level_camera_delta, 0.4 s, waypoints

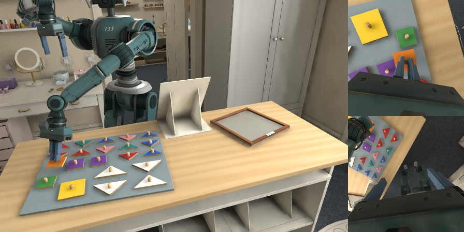R -519 208 1068, 0 100 0, -86 0 51, 110. L -474 543 766, -12 92 -37, -95 0 30, 10. Base. Camera 613, -2 45 89, 100 4 0

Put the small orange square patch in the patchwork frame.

R500500500 L646483457500505500490 B500500500
